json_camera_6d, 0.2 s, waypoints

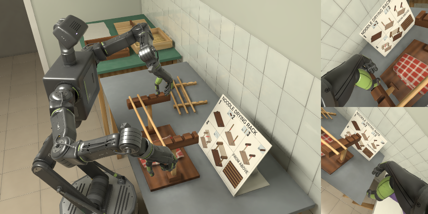R 1 225 1115, 3 82 58, 90 -27 34, 50, tips 15 14 124, 23 79 125, 6 79 125, -10 40 66, -21 39 59. L 10 -71 1566, -16 82 56, -98 -9 -16, 22, tips 15 -28 124, 21 -65 125, 4 -65 125, -13 -66 122, -28 -68 109. Base. Camera 1166, -3 -81 -59
{"right": {"position": [0.001, 0.225, 1.115], "rotation": [-0.435, -0.512, 0.741, 0.900, -0.271, 0.341], "gripper": 0.050, "thumb": [0.015, 0.014, 0.124], "index": [0.023, 0.079, 0.125], "middle": [0.006, 0.079, 0.125], "ring": [-0.010, 0.040, 0.066], "little": [-0.021, 0.039, 0.059]}, "left": {"position": [0.010, -0.071, 1.566], "rotation": [0.081, 0.572, -0.816, -0.984, -0.086, -0.158], "gripper": 0.022, "thumb": [0.015, -0.028, 0.124], "index": [0.021, -0.065, 0.125], "middle": [0.004, -0.065, 0.125], "ring": [-0.013, -0.066, 0.122], "little": [-0.028, -0.068, 0.109]}, "base": [0.000, 0.000, 0.000]}

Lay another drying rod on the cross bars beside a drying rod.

{"right": {"position": [0.000, 0.225, 1.115], "rotation": [-0.435, -0.512, 0.741, 0.900, -0.270, 0.341], "gripper": 0.051, "thumb": [0.014, 0.014, 0.124], "index": [0.023, 0.079, 0.125], "middle": [0.006, 0.079, 0.125], "ring": [-0.010, 0.041, 0.065], "little": [-0.021, 0.039, 0.059]}, "left": {"position": [0.027, -0.105, 1.603], "rotation": [0.081, 0.574, -0.815, -0.986, -0.074, -0.150], "gripper": 0.022, "thumb": [0.015, -0.029, 0.124], "index": [0.021, -0.065, 0.125], "middle": [0.004, -0.065, 0.125], "ring": [-0.013, -0.065, 0.122], "little": [-0.028, -0.068, 0.109]}, "base": [0.000, 0.000, 0.000]}
